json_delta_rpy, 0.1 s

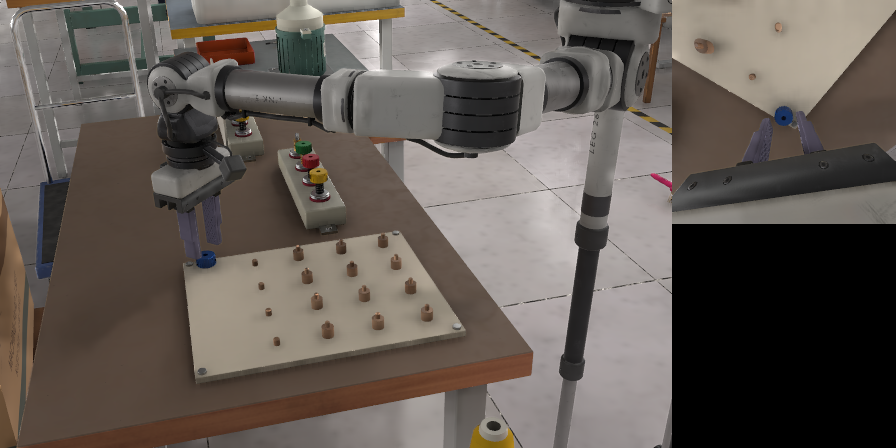R 826 -1 35, 0 0 -100, 70 71 0, 34. Base. Camera 862 936 527, -21 -86 -46, -97 25 -4

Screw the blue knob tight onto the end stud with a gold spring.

{"arm": {"position": {"x": -0.2, "y": -0.4, "z": -4.5}}}
